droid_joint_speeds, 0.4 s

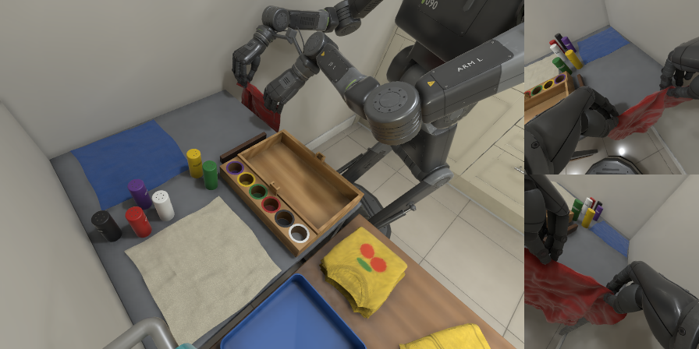R joints -1 37 -3 105 50 -53 -14, 441 -294 72, 15 12 -98, 91 38 18, 0, tips 17 40 124, 23 51 126, 8 50 126, -13 47 122, -27 49 109. L joints 54 -3 -92 87 20 -84 120, 384 -167 73, -1 -34 -94, -94 -32 13, 0, tips 17 -45 123, 22 -57 126, 4 -51 124, -12 -48 122, -28 -50 109. Torso joints 398. Base. Camera 675 500 608, -25 -57 -78, -95 30 8

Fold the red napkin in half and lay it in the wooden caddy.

[0.00, -0.01, -0.01, -0.02, -0.02, 0.00, 0.01, 1.00, 0.000, 0.000, 0.000, 0.000, 0.000, 0.000, 0.000, 0.000, 0.000, 0.000, 0.000, 0.000, 0.000, 0.000, 0.000, -0.02, 0.01, 0.00, -0.02, 0.00, 0.04, 0.00, 1.00, 0.000, 0.000, 0.000, 0.000, 0.000, 0.000, 0.000, 0.000, 0.000, 0.000, 0.000, 0.000, 0.000, 0.000, 0.000, 0.000, 0.000, 0.000, 0.000]
